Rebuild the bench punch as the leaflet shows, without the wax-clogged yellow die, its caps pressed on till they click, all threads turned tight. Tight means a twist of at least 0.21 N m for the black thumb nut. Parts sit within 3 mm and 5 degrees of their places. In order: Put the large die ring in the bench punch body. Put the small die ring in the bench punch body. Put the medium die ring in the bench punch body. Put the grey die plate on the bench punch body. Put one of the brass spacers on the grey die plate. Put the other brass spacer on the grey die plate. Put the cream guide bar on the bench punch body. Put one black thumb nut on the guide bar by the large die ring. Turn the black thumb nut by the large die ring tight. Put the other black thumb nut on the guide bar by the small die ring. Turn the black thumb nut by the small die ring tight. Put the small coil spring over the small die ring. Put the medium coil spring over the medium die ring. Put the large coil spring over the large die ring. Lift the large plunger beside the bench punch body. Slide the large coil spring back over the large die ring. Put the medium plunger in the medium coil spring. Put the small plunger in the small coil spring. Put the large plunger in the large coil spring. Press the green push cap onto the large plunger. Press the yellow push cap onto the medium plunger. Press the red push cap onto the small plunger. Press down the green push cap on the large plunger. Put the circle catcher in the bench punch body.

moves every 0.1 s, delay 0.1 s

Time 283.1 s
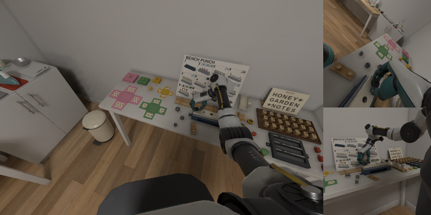C550 R554658382500600500402500519022t515526625i524563626m506563626r490540566l478539560e564607302

R500498498500551500500t502524492i498487495m500489495r500500497
R499498499500555500500t503524492i497486495r500500497l501500498
R499498499500557500500t504525492m499487495l501500498
R499498499501558500500t506527490i497484495m499485494r500500497l500500498
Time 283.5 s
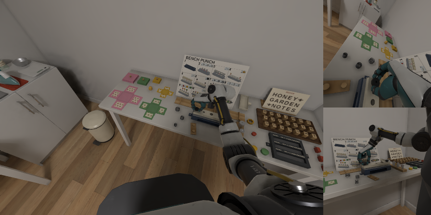C550 R554658382500600499429501570019t514529624i525562626m507564625r490540562l479539556e567618288

R499498499501560500500t506531488i497483494m499484493l500500498
R499498499500560499500r500501497l500500498
R499498499499561499500i496483493l500501498
R499498499499561499500t506531487r500501498l500501498
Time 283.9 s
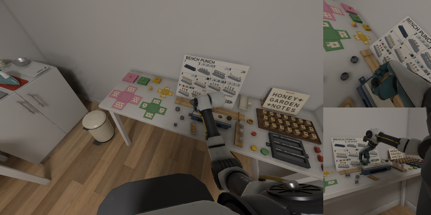C550 R554658382499600500497500600019t514529624i525562626m507564625r490540559l479539554e554625279

R499498499500561499500
R499498498500561499500
R499498498499561499500t506531488r500501499l500501499
R499498499499562500500
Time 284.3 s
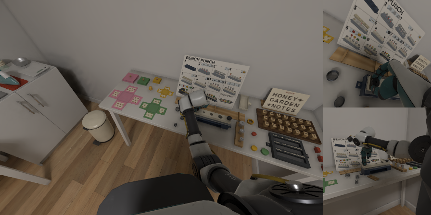C550 R554658382499600501568500573019t515529624i525562626m507564625r490541557l478540552e538624284

R499498499499561500500
R499498499499559499500i496482493r499502499
R499497498499550499500
R499497498500540500500
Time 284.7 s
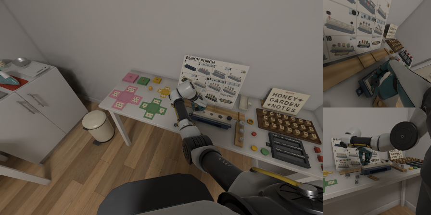C550 R554658382500600500600500503019t515529624i525562626m507564625r490542556l478541551e530612300

R499497498500524500500
hold
hold
hold
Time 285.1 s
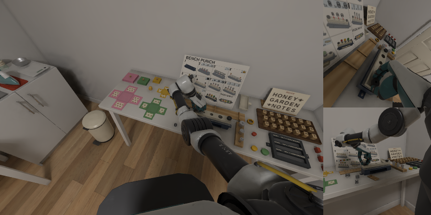C550 R554658381500600500594500466019t516529624i524563626m507564625r490543556l478541551e529601309

Rt505525491i497485495m499487494
R499497499500499500500t502510497i499494498m500495498
R499497499500494500500t499499500i500501500m500501500
R499498499500486500500t499497500i500503500m500503500
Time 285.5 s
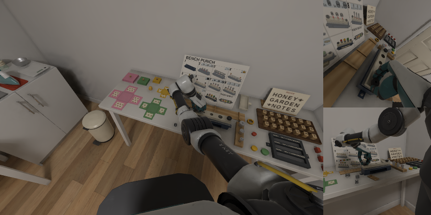C550 R554658381500600500594500467020t517529624i524563626m506563625r490543556l478541551e529601309

R499498499500471500500t499496500i500504500m500504500
R499498499500457500500t499494499i499507499m500507499r500499502l501498502
R500499498501446500500t499496500m500506500r500498506l501498505
R500498498501442500500t499499500i500503500m500502500r500499504l500499504
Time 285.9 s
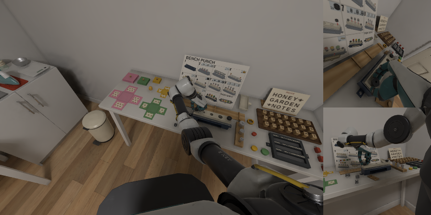C550 R554658382500600499600500499029t516524624i524568626m507569625r490543556l478541551e530611301

R500498498500439500500r500497504l500499503
R500498499500439500500i500499500r500498504l500500502
R499499499500438500500
R500499499501439500500l501500502
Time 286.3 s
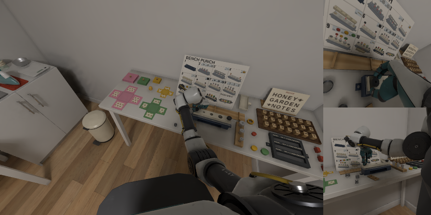C550 R554658382500600499573501569033t515523624i524571626m507571625r490539562l478539556e537623286

R499498499501439500500r500500502
R499498499501439501500r500501502l501500502
R499498500500439501500
R499499500500439501500
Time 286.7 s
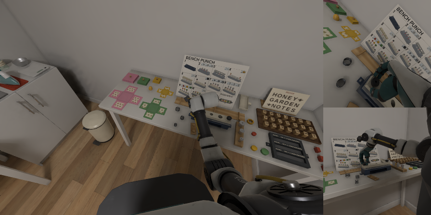C550 R554658382501600500503500600033t515523624i524571625m507571625r490539565l479539558e553626280

R499498500500441501500l500500501
R499498499499442501500
R500497499499443501500
R500497499499445501500t500505500i500495500m500495500
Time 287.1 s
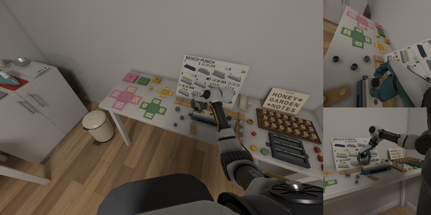C550 R554658382502600500432501573033t515523624i524571625m507571625r490540566l479539560e566618287

R499497499500454502500
R498497499499466502500t500505500i500495500m500495500
R498497498499480501500t500505500i500495500m500495500
R499497498t500499500i500495500m500495500
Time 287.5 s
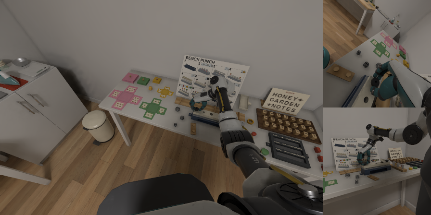C550 R554658382500600500402500522024t515526625i524566625m506566625r490540566l479539560e564607302

R500498498500502500500i500499500m500495500
R500498499500510500500t501512497i499495498m500496498r500500499l500500499
R501498499500525499500t502525492i498490496m499492495r500500497l500500497
R500499498500540499500t503534487i498485495m499487493l501500497
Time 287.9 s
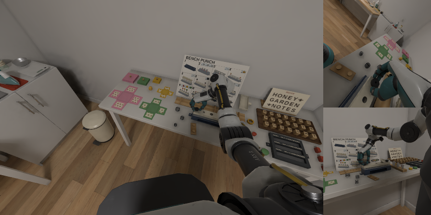C550 R554658382500600500402500519023t515526625i524564626m507563626r490540566l478539560e564607302

R499498498501551500500i498485495m499486494r500500497
R499498499501555500500t503530489i498484495r500500497l501501498
R498498499500558500500m499485493l501501498
R498498499500559500500r500500497l500500498
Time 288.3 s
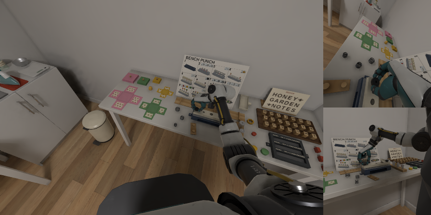C550 R554658382500600500428500570019t515530624i524564625m506564625r490540562l479540556e567617288

R498498499501559500500r500500497l500500498
R499498499501560499500
R499498499500561499500t504529488r500501497l500501498
R499498500499562499500
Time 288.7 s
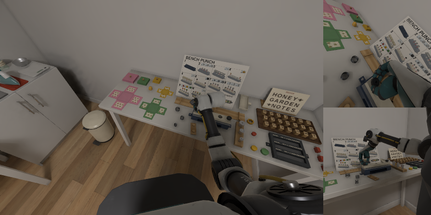C550 R554658382499600500496500600019t515530624i525563625m505563625r490540559l479540554e555625279

R499498500499562499500
R499498500500561499500i496484494r500501499l500501499
R499498499500561499500
R499498499499561499500
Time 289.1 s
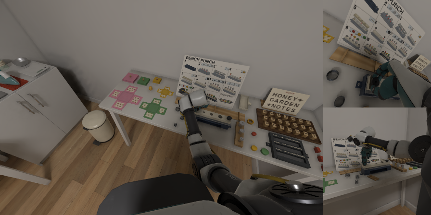C550 R554658382499600500569501573019t516529624i524563625m505563625r490541557l478541552e538624284

R499498499499560499500t502529488i498484494m501486494r499501499l500500499
R499497499499559499500
R499497499499551499500
R499497499499540500500
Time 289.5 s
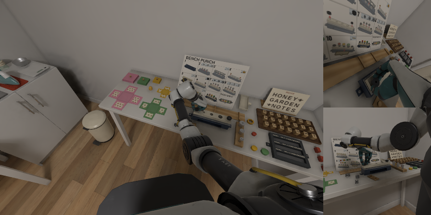C550 R554658382500600501600500504019t515529624i524563625m506563625r490542556l478542551e531612300

R499497499500524500500
hold
R499497498500503500500
hold
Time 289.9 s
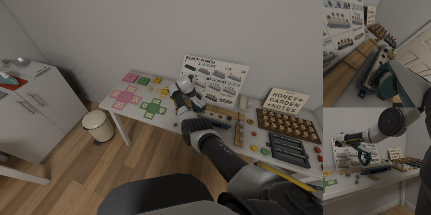C550 R554658382501600500594500467019t514529624i524563625m507563625r489542556l478542551e529602309

hold
Rt502517495i498492497m499492497
R499497499500498500500t500502500i500499500m500499500
R499497499500493500500t500498500i500502500m500502500
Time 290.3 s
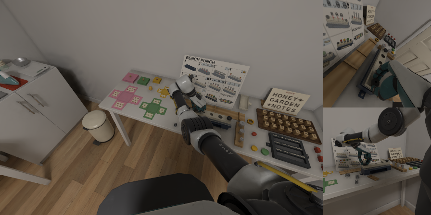C550 R554658381500600500594500466020t515529624i524564625m506564625r489542556l478542551e529601310

R499498499500486500500t500496500i500503500m500504500
R499498499500471500500t500494499i500506499m500506499r500499502l500499501
R499499499500457501500m500506500r500499504l501499504
R500499498500447500500t500498500i500504500m500503500l501499503
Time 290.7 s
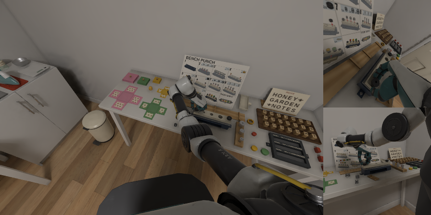C550 R554658382500600500600500491030t515523624i524568625m506569625r490542557l478541551e530607305

R500498498500442500500r500499506l501499505
R500498498501440500500
R500498498501439500500r500499505l500500503
R499499499501438500500i500499500r500500502l500500502
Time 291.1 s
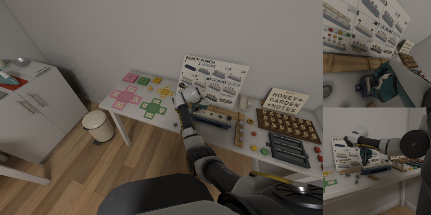C550 R554658382499600499580501561034t515522624i524571625m506571625r490540563l478540557e534621289

R499498499501439500500r500500502
R499499500500439500500
R499498499500439500500l501500501
R499498500500439501500
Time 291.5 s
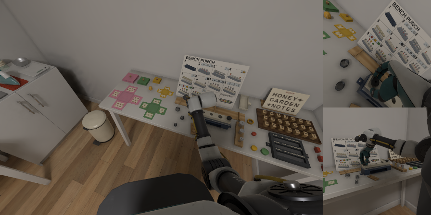C550 R554658382501600499513500599033t515522624i524570625m506571625r490540566l478540558e548626280

R499498499500439501500
R499498499500441501500l500499501
R499498499500441501500
R500498500499443502500
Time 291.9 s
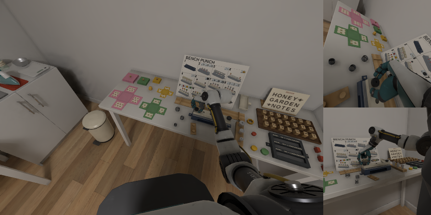C550 R554658382502600500440501580033t515522624i524570625m506571625r490540566l479539559e564621284

R500498500499444502500t500504500i500496500m500495500
R499497499499454501500t500505500
R498497498500465501500i500496500m500495500
R498497498500480501500t500504500i500496500m500495500
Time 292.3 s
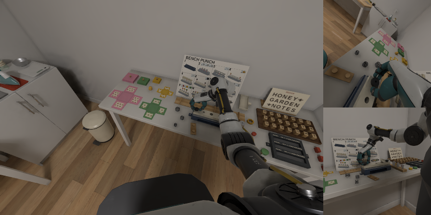C550 R554658382501600500403501526025t515526624i524567625m506567625r490540566l478539560e565610299

Rt500499500i500496500m500495500
R499497498500502500500i500496500m500495500
R500498499500510499500i499495500m500500499
R501498499499525499500t501512498i499497499m500495498r500500499l500501499
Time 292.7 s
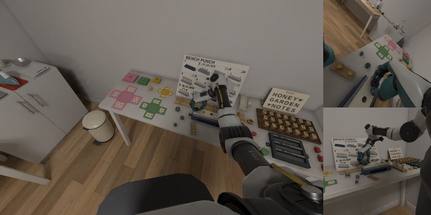C550 R553658382500600500401500517023t515525624i524563625m506563626r490540566l478539560e564606303

R501499499500540500500t502523493i498491496m499489495r500500497l501500497
R500498498500552500500t504532488i497485494m499484493l501500497
R499498498501555500500t503529489r500500497l501501497
R499498499500558500500i497484494m500484492r500500497l501501497
